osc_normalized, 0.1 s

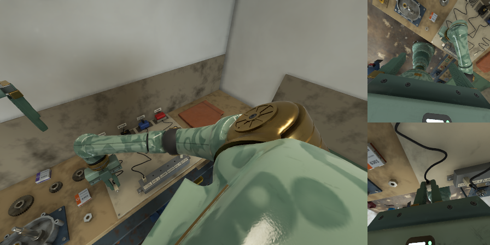R 442 -125 70, -25 8 -96, -33 -94 1, 13. L 409 -24 462, 0 0 -100, 0 -100 0, 110. Base. Camera 73 -70 649, 39 -61 -69, -84 -54 0

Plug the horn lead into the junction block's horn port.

[-0.009, -0.041, 0.104, -0.052, -0.103, -0.011, 1.00, 0.000, 0.000, 0.000, 0.000, 0.000, 0.000, -1.00, 0.000, 0.000, 0.000]
